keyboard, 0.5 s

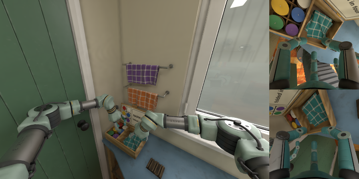R 15 491 450, -26 86 43, -12 41 -90, 44, tips 0 -30 147, 26 15 146, -26 15 146. L -102 492 528, 33 94 7, 84 -32 44, 44, tips 0 30 147, 26 -15 147, -26 -15 147. Base. Head 16 20. Camera 671, 0 35 94, 100 0 0

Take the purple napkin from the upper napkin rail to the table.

R> d2 r29 i1 e5 j1 z4 thumb 0 -2 0 index 1 1 0 middle -1 0 0 L> r29 w3 i3 e2 z4 thumb 0 3 0 index 3 -2 0 middle -2 -1 0
